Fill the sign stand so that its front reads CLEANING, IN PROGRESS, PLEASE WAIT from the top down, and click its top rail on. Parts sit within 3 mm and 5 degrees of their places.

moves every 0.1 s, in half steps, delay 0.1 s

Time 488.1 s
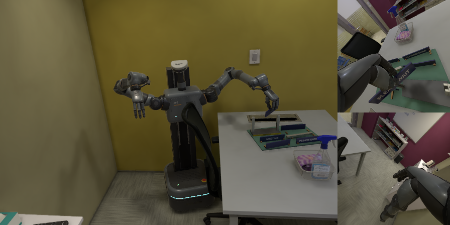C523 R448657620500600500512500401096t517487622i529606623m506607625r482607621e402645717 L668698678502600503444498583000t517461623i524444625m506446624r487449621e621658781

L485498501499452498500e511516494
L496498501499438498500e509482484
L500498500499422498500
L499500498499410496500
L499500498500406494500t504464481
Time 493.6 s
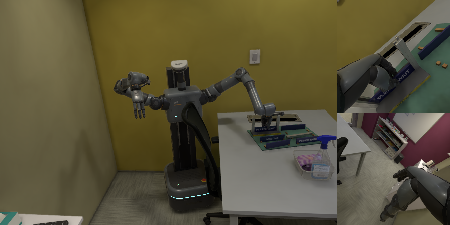C523 R448657620500600499512499401096t517487622i529606623m506607625r482607621e402645717 L665733678501600504482504402005t517464624i525441625m506444625r487446621e629645724

Lt500504500i500497500r499492500
hold
Lr500498500
hold
hold
L500486500t500504500i500496500m500495500r500495500
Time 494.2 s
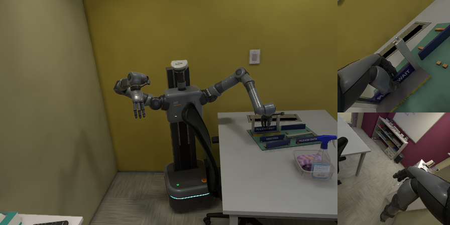C523 R448657620500600499512499401096t517487622i529606623m506607625r482607621e402645717 L665733678501600504482504402016t517469624i525437625m506438625r486437621e629645724

L500472500t500505500
L499456496500506500500i500496500
L498450494500512500500
L497464486500522500500e491484510
L499482481500530500500e492488501
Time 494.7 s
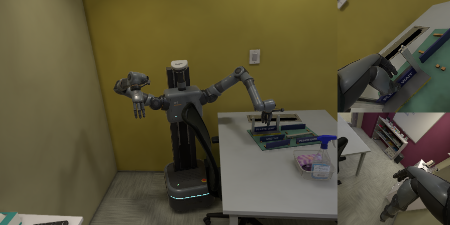C523 R448657620500600499512499401096t517487622i529606623m506607625r482607621e402645717 L665724677501600503478504403025t517474624i525433625m506433625r486433621e628643728

L500494477500534500500
L498498477500536500500
L498500477498538501500
L498500477498538501500
L497502475500538500500
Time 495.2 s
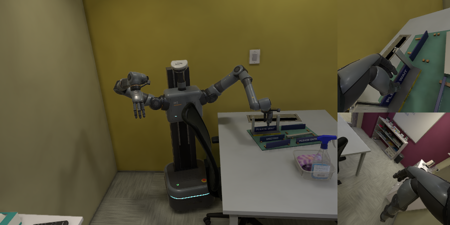C523 R448657620500600500512500401096t517487622i529606623m506607625r482607621e402645717 L665722672502600503449503414025t517474624i525433625m506433625r486432621e627641729

L497502475500538500500
L498500477498538501500
L498500477498536501500
L498500477500536500500
L497500475500538500500
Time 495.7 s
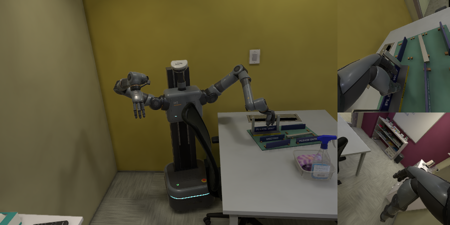C523 R448657620500600499512499401096t517487622i529606623m506607625r482607621e402645717 L664722665502600501422503437025t517474624i525433625m506433625r486432621e628641732

L499500475498538501500e499496513
L500502477498536501500
L498502477500536500500
L498504477500538500500
L500502477498538501500
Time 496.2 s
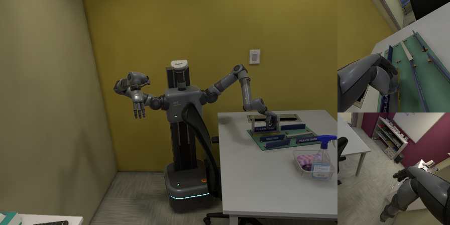C523 R448657620500600499512499401096t517487622i529606623m506607625r482607621e402645717 L663722659503600501406503467025t517474624i525433625m506433625r486432621e628640735

L498502477498536501500
L498502477500536500500
L498504477500538500500
L499504475499538503500
L499502475499538503500e496494508
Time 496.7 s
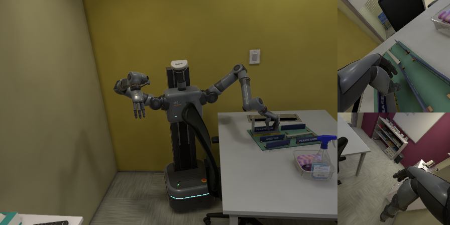C523 R448657620500600500512499401096t517487622i529606623m506607625r482607621e402645717 L663723653503600500400503502025t517474624i525433625m506433625r486432621e629641738

L500502477500536500500
L498502477500536500500
L498502477498538501500
L498502477498538501500
L498502477500536500500
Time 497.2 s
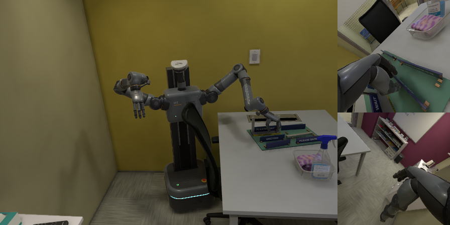C523 R448657620500600500512500401096t517487622i529606623m506607625r482607621e402645717 L663724646501600499407502536025t517474624i525433625m506433625r486432621e629640740

L500504477500536500500
L499504475500538500500
L498504477500538500500
L500502477498536501500
L500502477499536503500
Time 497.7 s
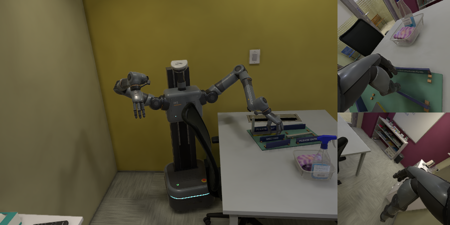C523 R448657620500600499512499401096t517487622i529606623m506607625r482607621e402645717 L662725640501600499425502566025t517474624i525433625m506433625r486432621e631643741

L497502475501538502500
L497502475500538500500
L498504477500538500500
L500504477500536500500
L499504475500536500500
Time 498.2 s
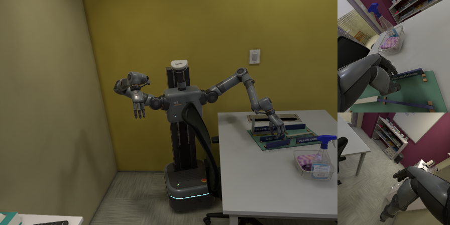C523 R448657620500600499512499401096t517487622i529606623m506607625r482607621e402645717 L662726633500600499452501588025t517474624i525433625m506433625r486432621e635650741

L500506477500538500500
L499506479500536500500
L499504479500532500500e522576492
L498504484502524499500
L498504490502516499500
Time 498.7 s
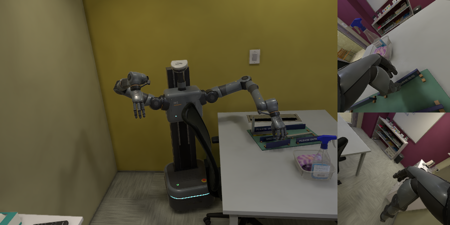C523 R448657620500600499512499401096t517487622i529606623m506607625r482607621e402645717 L661727627500600499482501598025t517474624i525433625m506433625r486432621e642668740

L500500496499508498500
hold
L498498501500500500500
L498500501
L500502500
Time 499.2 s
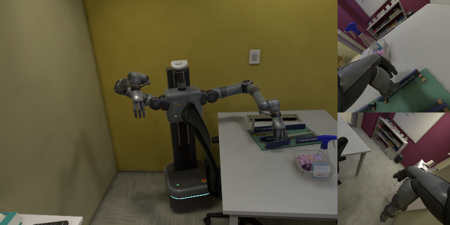C523 R448657620500600499512499401096t517487622i529606623m506607625r482607621e402645717 L661727626500600499490501599025t517474624i525433625m506433625r486432621e643673739

L501506502
L499512503
L499524503
L499534503t500495500i500504500m500503500r500503500
L499536503t500493500i499506500m500505500r500505500
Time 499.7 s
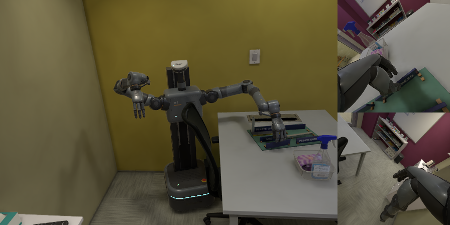C523 R448657620500600499512499401096t517487622i529606623m506607625r482607621e402645717 L661730626500600499490501599025t517474624i525433625m506433625r486432621e643674739

L500530500t500493500i499506500m500505500
L500520500t500494500i499507500m500505500r500505500
L500510500t500495500i499507500m500505500r500505500
Lt500495500i499507500m500505500r500505500
Lt500494500i499507500m500505500r500505500
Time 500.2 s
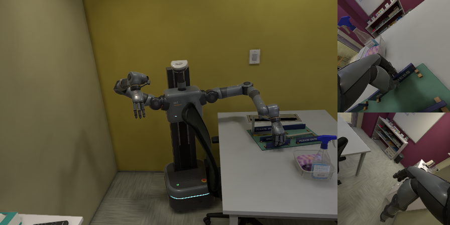C523 R448657620500600499512499401096t517487622i529606623m506607625r482607621e402645717 L661737626500600500490500599009t517466624i525441625m506439625r486439621e644677739

L500500500t500499499i500503499m500505500r500505500
Li500502499m500505500r500505500
Lt500496499i500506498m500501500r501506500
Lt502480494i499511496m500503498r501508500
L501496502t504466486i499518493m500506496
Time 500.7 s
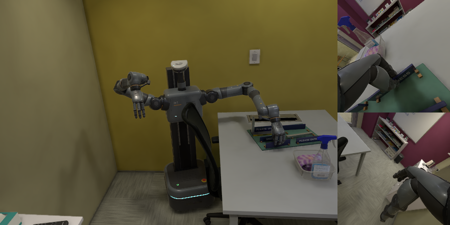C523 R448657620500600499512499401096t517487622i529606623m506607625r482607621e402645717 L661737626500600499490501599003t517466624i524447626m506446625r487447621e644677739

L501490502t506457478i498523489m500509495r500506497
L500474500r501508496
L500456500i498524489r501509496
L498440501i498525488r501508496
L498436501i498526488
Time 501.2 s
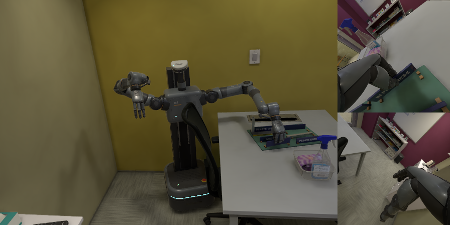C523 R448657620500600499512499401096t517487622i529606623m506607625r482607621e402645717 L661732626500600500490500599000t516463624i524446626m506447624r487449622e644675739

L500448500
L502468499
L500484500
L500494500
hold
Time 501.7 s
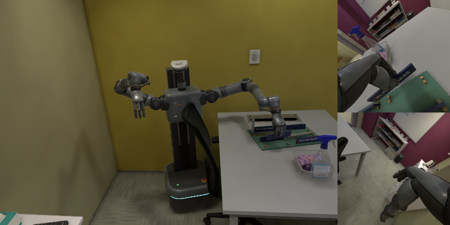C523 R448657620500600500512499401096t517487622i529606623m506607625r482607621e402645717 L661721627500600499490501599000t516463624i524446626m506447624r487449622e643670739

hold
L501498504500496500500
L501496508500488500500
L501490515500478500500
L501488519500470500500
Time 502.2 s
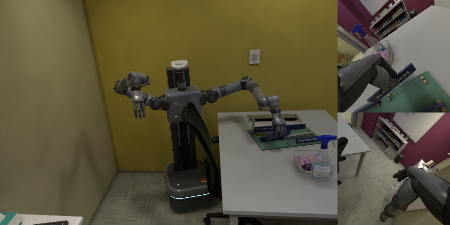C523 R448657620500600500512499401096t517487622i529606623m506607625r482607621e402645717 L661720628500600499484500599000t516463624i524446626m506447624r487449622e642666740

L499486522500466500500
L500484523500462500500
L503484525500460500500
L503484525500462500500
L503486525500462500500
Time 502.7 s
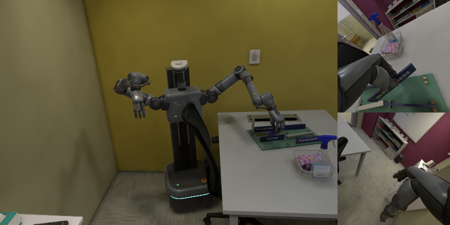C523 R448657620500600500512499401096t517487622i529606623m506607625r482607621e402645717 L662716634500600499452500588000t516463624i524446626m506447624r487449622e631644740

L503486525500462500500e482476509
L502486523500462500500e498496518
L502486523500462500500e499500515
L503486525500460500500e500502513
L500484523500460500500t508460479r501508496e500500511
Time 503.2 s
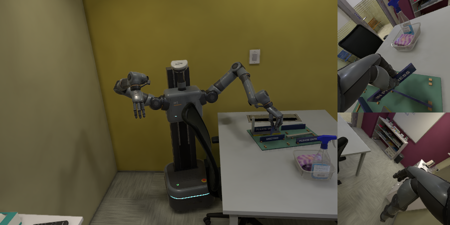C523 R448657620500600499512499401096t517487622i529606623m506607625r482607621e402645717 L662713640500600499425501566000t516463624i524446626m506447624r487449622e626638742

L500486523500462500500e500500506
L500486523502462499500e507508506
L502486523502462499500e506508504
L503486525500462500500
L503486525500462500500
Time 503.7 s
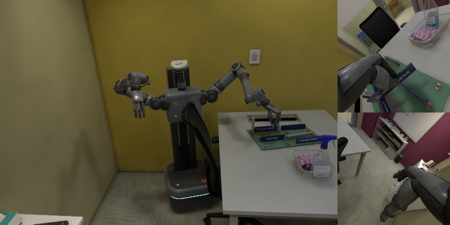C523 R448657620500600499512499401096t517487622i529606623m506607625r482607621e402645717 L663709646500600499406501535000t517463624i524446626m506447624r487449621e627639744

L500484523502462499500
L500486523502462499500
L502486523500462500500e515514499
L503486525500462500500e517520500
L503486525500462500500e509510495
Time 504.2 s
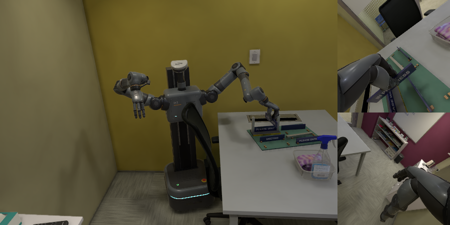C523 R448657620500600500512500401096t517487622i529606623m506607625r482607621e402645717 L663705653501600498400501500000t517463624i524446626m506447624r487450621e627639743

L503486525502462499500e503502490
L500484523502462499500e502500489
L500486523500462500500e500500489
L502486523500462500500e498500490
L503486525501462502500e498498488
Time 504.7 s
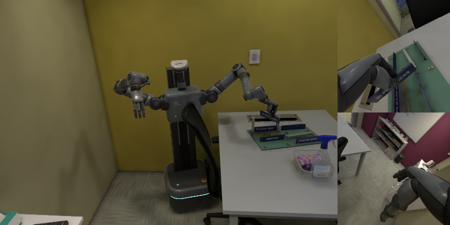C523 R448657620500600500512500401096t517487622i529606623m506607625r482607621e402645717 L664701659501600499406500465000t517463624i524446626m506447624r487450621e628640742

L503486525501462502500
L503486525500462500500e491490486
L503488525502460499500e486484484
L500492523502460499500e490488485
L500498523500462500500e495494487
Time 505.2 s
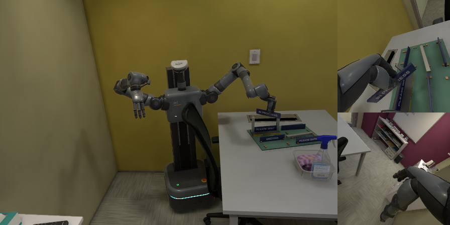C523 R448657620500600499512499401096t517487622i529606623m506607625r482607621e402645717 L664698666501600499425500433000t517463624i524446626m506447624r487450621e626638738

L502500523500462500500
L503500525500462500500
L503498525500462500500
L503498525500462500500
L501498525502462499500
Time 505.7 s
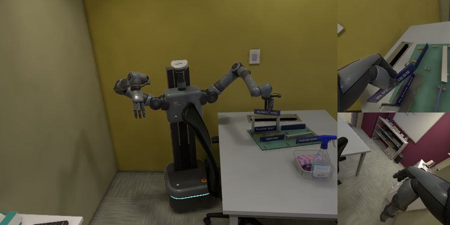C523 R448657620500600499512499401096t517487622i529606623m506607625r482607621e402645717 L665698672501600499453500412000t517463624i524446626m506447624r487450621e625637736

L501500525502462499500
L502500523500464500500
L503500520500468500500t506460478i498525488m500507497r501508496
L501502515500476500500
L499502509500484500500
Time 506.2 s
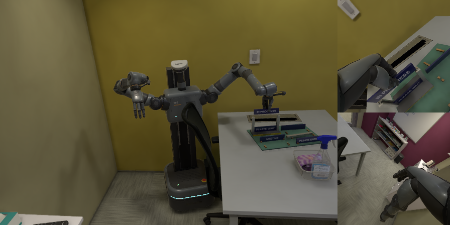C523 R448657620500600499512499401096t517487622i529606623m506607625r482607621e402645717 L665698678501600500484500401000t517463624i524446626m506447624r487450621e625637734

L500502504
hold
hold
L500502500503502501500
L499506498503506501500
L501508497503506501500
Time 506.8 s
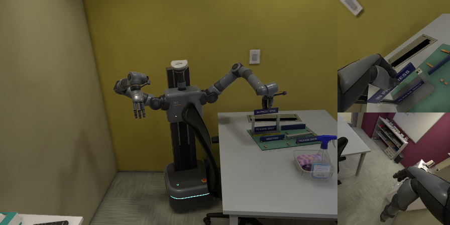C523 R448657620500600499512499401096t517487622i529606623m506607625r482607621e402645717 L665699679501600500488501401000t517462624i524446626m506447624r487450621e625637734

L500506500503506501500
L500504500
hold
hold
hold
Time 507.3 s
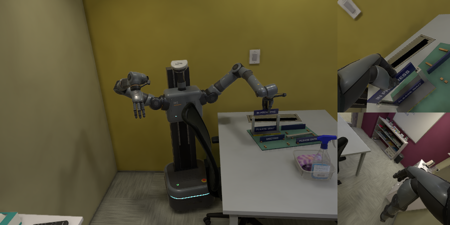C523 R448657620500600499512499401096t517487622i529606623m506607625r482607621e402645717 L665700679500600502484502401000t517462624i524446626m506447624r487450621e626638733

L498498501500500496500
L498498501501500491500
L498502501499500492500
L498506501500500494500
L500510500
L500514500
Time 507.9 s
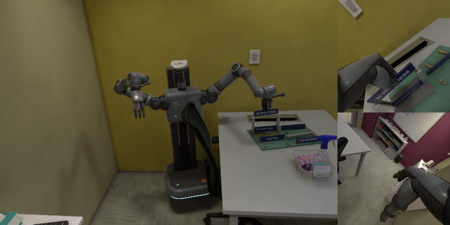C523 R448657620500600499512499401096t517487622i529606623m506607625r482607621e402645717 L665701679506600502485503401000t517462624i524446626m506447624r487450621e625637734

L498514501
L496510501
L496510501
L498514501499500503500
L502518499500500504500
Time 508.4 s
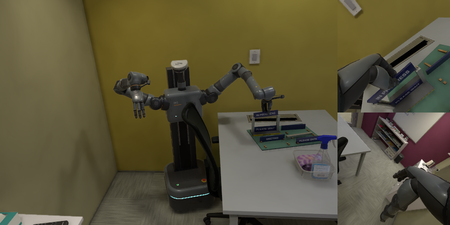C523 R448657620500600499512499401096t517487622i529606623m506607625r482607621e402645717 L665704679506600502485503401000t517462624i524445626m506447624r487450621e626637734

L502524499500500506500t506461479r501509495
L502542499500500506500
L503562501500500504500
L503568501e510516486
L500562500
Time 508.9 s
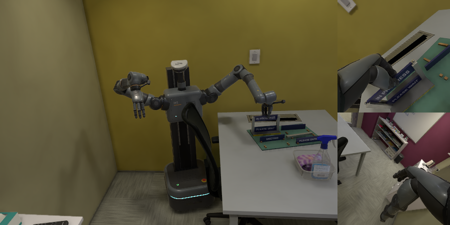C523 R448657620500600499512499401096t517487622i529606623m506607625r482607621e402645717 L665714679502600502484502401000t517462624i524446626m506447624r487450621e628641732

L498540501
L498520501t504469486i498520491m500506497r500506497
L500506500t501489497i499507498m500502499r500502499
L500502500t500501500i500499500m500499500r500499500
Lt500501500i500499500r500499500
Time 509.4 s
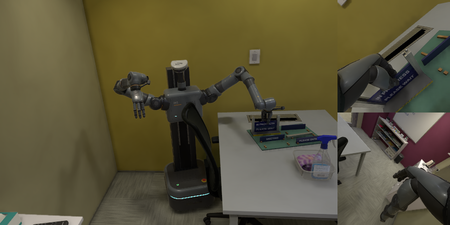C523 R448657620500600499512499401096t517487622i529606623m506607625r482607621e402645717 L665724679502600502484502401000t517463624i524445626m506447624r487450621e630643730

Lt500501500i500496501m500498500r500498500
L500502500501500502500t500501499i500497500m500497500r500497500
Lt500504499i501491500m500494500r499493500
Lt500507499i501488499m500492500r499490500
Lt500504500i501493499m500494501
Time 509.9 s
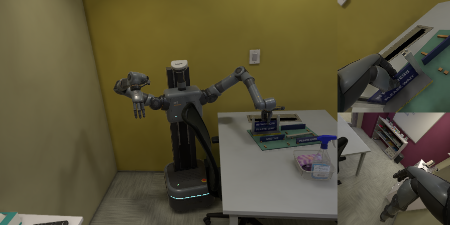C523 R448657620500600499512499401096t517487622i529606623m506607625r482607621e402645717 L665724679501600502484502401007t517466624i524442626m506443624r487446621e630644729

Lt500501500i500499499
hold
Li500503499
hold
hold
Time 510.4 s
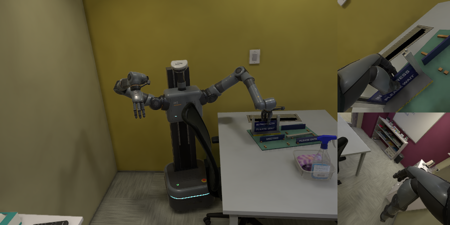C523 R448657620500600499512499401096t517487622i529606623m506607625r482607621e402645717 L665724679501600502484502401016t517469624i525437625m506437625r486438621e630644729

L500484500t500505500i500495500m500495500r500495500
L503466501
L511440500500504500500
L522420501500508500500
L541420502500514500500
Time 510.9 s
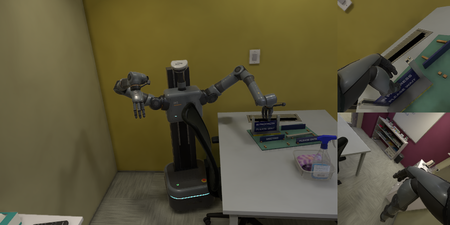C523 R448657620500600500512499401096t517487622i529606623m506607625r482607621e402645717 L667715679501600502482502402025t517474624i525433625m506432625r486433621e629642731

L563434504498522501500
L588458506498530501500
L600482505500534500500
L602508505500534500500e514522493
L598528504498532501500e516526492
